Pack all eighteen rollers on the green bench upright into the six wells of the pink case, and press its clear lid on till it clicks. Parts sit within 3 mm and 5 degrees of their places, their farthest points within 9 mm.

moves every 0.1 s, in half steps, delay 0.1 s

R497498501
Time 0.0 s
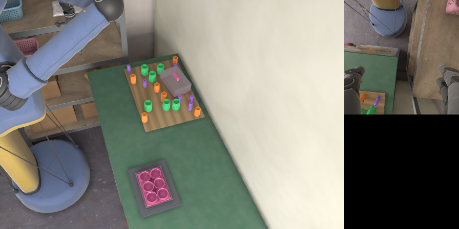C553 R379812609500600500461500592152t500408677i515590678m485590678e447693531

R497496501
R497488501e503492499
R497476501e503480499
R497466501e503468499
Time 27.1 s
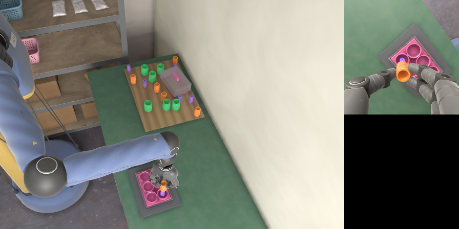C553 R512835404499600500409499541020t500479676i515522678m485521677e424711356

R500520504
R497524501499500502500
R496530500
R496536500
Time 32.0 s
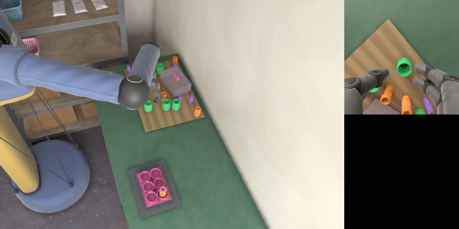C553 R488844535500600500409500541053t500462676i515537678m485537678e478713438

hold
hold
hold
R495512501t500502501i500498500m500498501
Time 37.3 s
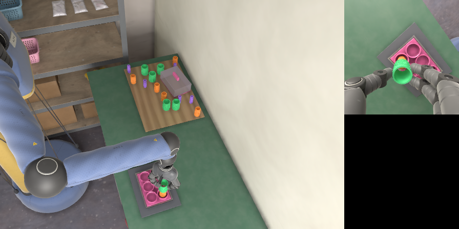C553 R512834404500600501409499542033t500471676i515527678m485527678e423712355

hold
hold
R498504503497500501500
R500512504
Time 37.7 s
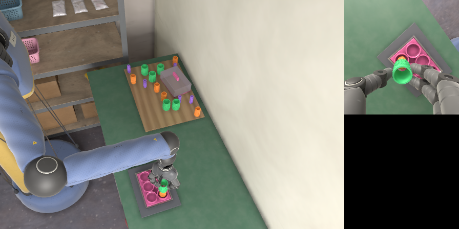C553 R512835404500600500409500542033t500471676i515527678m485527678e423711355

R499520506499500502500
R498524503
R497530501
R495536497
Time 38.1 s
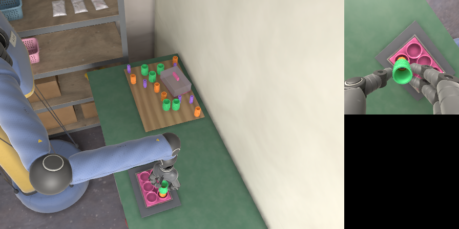C553 R512841405498600499409499542033t500471676i515527678m485527678e426712357

R495538497
R496536500
R497528501
R497522501e514502508
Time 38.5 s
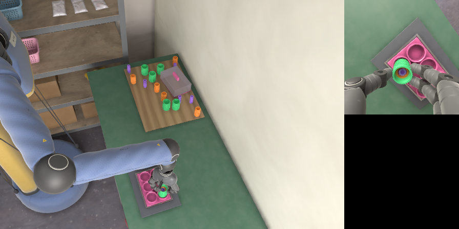C553 R512850404498600499409499542033t500471676i515527678m485527678e428714359

R497514501e511498509
R497504501
R497502501t500517495m500488496
Rt500519494i500484495m500486496
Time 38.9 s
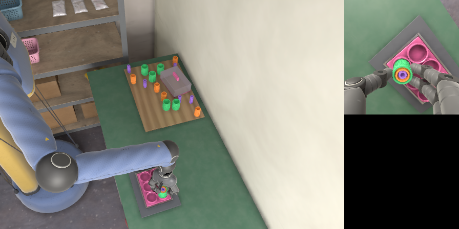C553 R512852404499600499409499542033t500471676i515527678m485527678e429714359

Rt500521493i500482495m500484495
Rt500522492i500481494m500483495
R497496501
hold
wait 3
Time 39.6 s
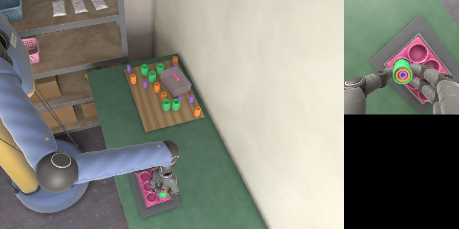C553 R512852404499600499409499542033t500472676i515527678m485527678e429714359

hold
R497496501
hold
Rt500521493i500482495m500484495
R496498502500498500500t500510497i500491498m500492498
R496500502500496500500t500499500i500500501m500500501
Rt500498500i500502500m500502500
R496502500500502500500t500498500i500503500m500503500
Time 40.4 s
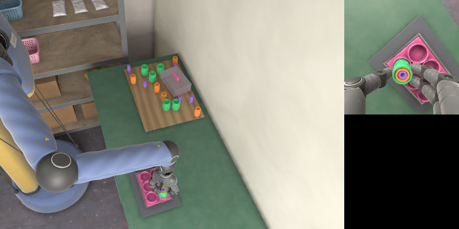C553 R512852404499600499408499540036t500469676i515528679m485528678e429714360

Rt500497500i500504500m500504500
R497498501500498500500t500495500i500506500m500506500
R496482502
R496462502499498497500i500503499m500503500
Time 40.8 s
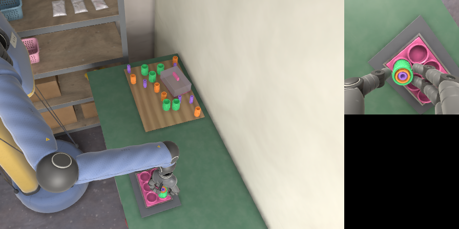C553 R512851404498600499408499540047t500465677i515534679m485534678e428714359

R501448514
R504444535501500498500
R515454568
R521476592
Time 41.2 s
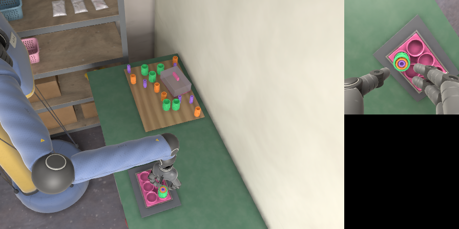C553 R514841412500600500408500540048t500464677i515535678m485535678e429712360

R525490606500502500500
R526496609
R524496608
R522496607500502500500e567486571
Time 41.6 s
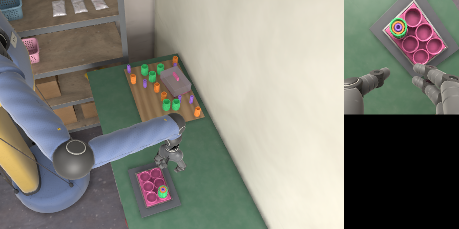C553 R520840435500600500409500541049t500464677i515535678m485535678e443711372

R522496607e567484575
R525494606
R524496608502502501500
R525498606
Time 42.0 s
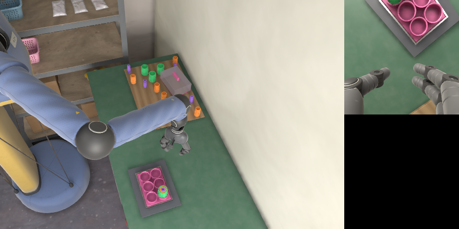C553 R526840458500600500409500542049t500464677i515535678m485535678e456709389

R525496606
R525496606e551502587
R524496608501502498500e548502587
R524496608e543506587
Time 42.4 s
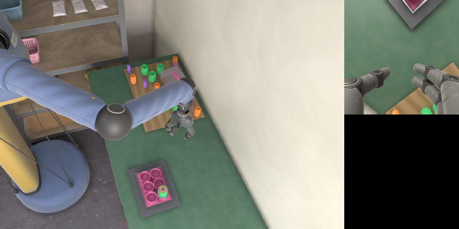C553 R532840482500600500410500543049t500464677i515535678m485535678e467709408

R522498607
R523496605498502499500
R527492607
R524498608
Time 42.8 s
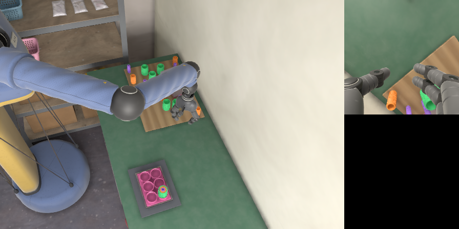C553 R538840506499600499410500544049t500464677i515535678m485535678e476711429

R524498608501502498500e527514603
R525496606e523510605
R523496605e519514607
R523498605501502498500e513516610
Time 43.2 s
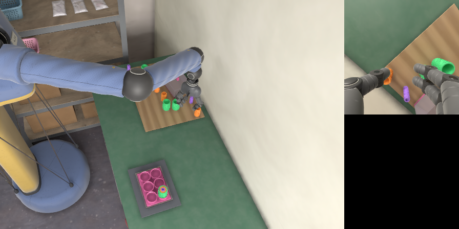C553 R544840529499600500411500545049t500464677i515535678m485535678e481713451

R521500597e510522604
R517504585e507522597
R511514563
R509516543
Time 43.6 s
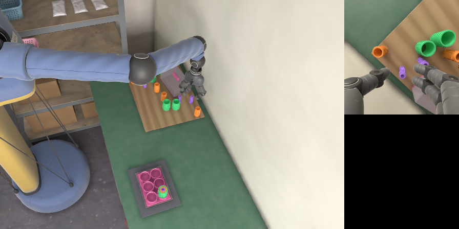C553 R549842548499600500411500546049t500464676i515535678m485535678e482716471

R503518523
R499506509
hold
R497494501
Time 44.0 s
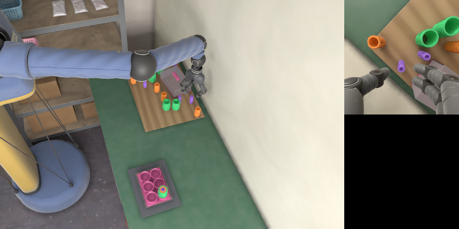C553 R550845551500600500411500546049t500464676i515535678m485535678e482718475

hold
hold
R499512502t500505500i500495500m500495500
R500526500t500504500i500498500m500498500
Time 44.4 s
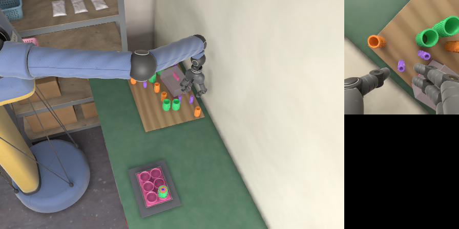C553 R550846551500600500411500546047t500465676i515534678m485534678e482719476

R498532499t500506499i500496499m500495499
R497530501t500503500i500497500m500497500
R497522501t500504500i500496500m500495500
R497510501t500504501
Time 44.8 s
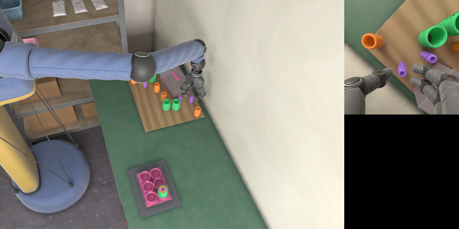C553 R550853551500600500411500546036t500470676i515530678m485529678e481723477

R495502501i500496500m500496500
Rt500502500i500496500m500497500
Rt500505498m500497499
Rt500512496i500493498m500492498
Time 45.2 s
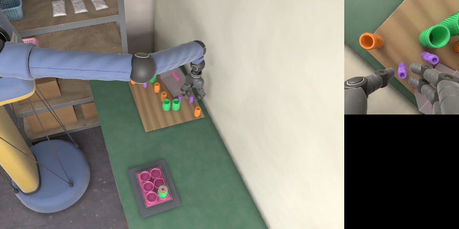C553 R550854551500600500411500546028t500475676i515525678m485525678e481724477

Rt500504500i500496500m500496500
Rt500501502i500497501
Rt500500502i500498501m500498501
Rt500503501i500497501m500497501
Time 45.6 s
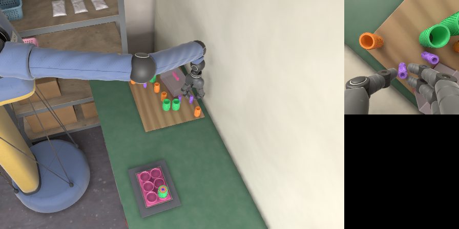C553 R550854551500600500411500546019t500480676i515521678m485521678e481724477

Rt500505500i500496500m500496500
Rt500505500i500495500m500495500
Rt500505500i500495500m500495500
Rt500501500i500495500m500495500
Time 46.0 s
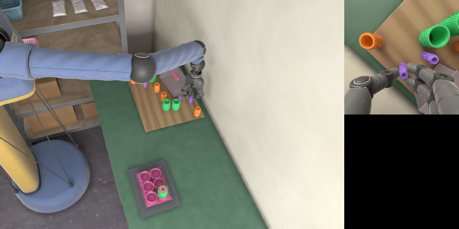C553 R550854551500600500411500546009t500485677i515517678m485516678e481724477

Rt500505498i500497499m500497499
Rt500513494i500492496m500492496
Rt500520490i500487494m500488494
Rm500488494
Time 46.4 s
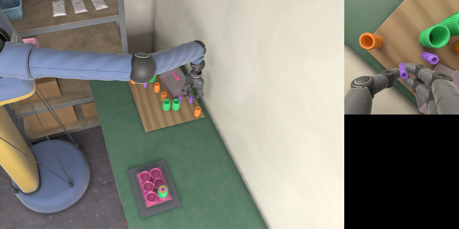C553 R550854551500600500411500546005t500487676i515515678m485514677e481724477

R496494500t500517492i500486494m500487495
R495480492i500485494
R491466480
R480464448
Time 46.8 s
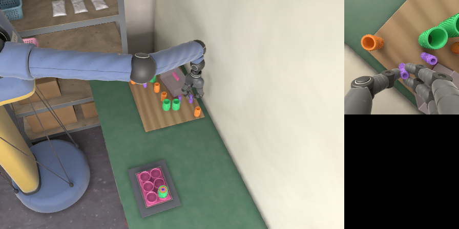C553 R550850549500600500411500546004t500488675i515515678m485514677e482721473

R470468419
R465476399
R463482398e493482403
R463486398
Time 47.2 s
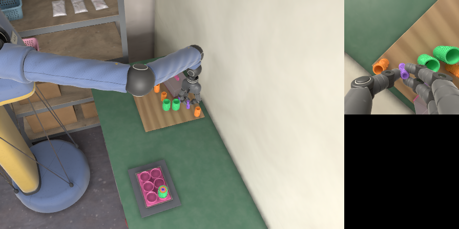C553 R543845529501600500411501546004t500488675i515515678m485514677e480715450

R462486400499498502500
R462484400
R463484398
R463486398
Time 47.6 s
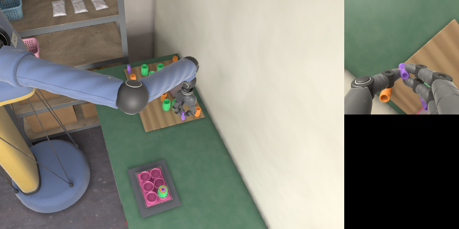C553 R535843506501600500411501545004t500488675i515515678m485514677e475712426

R461486397
R461484397499498502500e464486413
R463484398e461486418
R462486400e456496418
